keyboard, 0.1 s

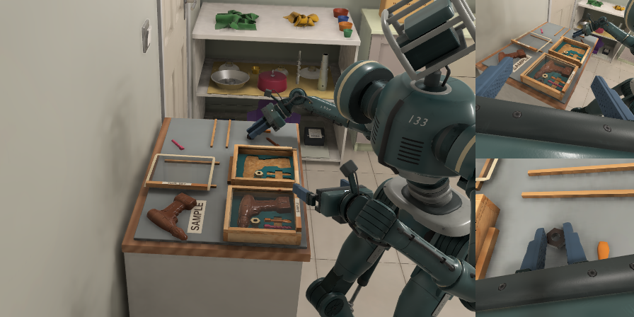R 79 996 1858, -78 60 -18, -23 0 97, 24. L 207 714 1085, -36 25 90, 93 10 34, 110. Base. Camera 1032, 2 51 86, 100 -3 0

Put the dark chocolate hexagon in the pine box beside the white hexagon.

R> d2 r14 s7 q1 x3
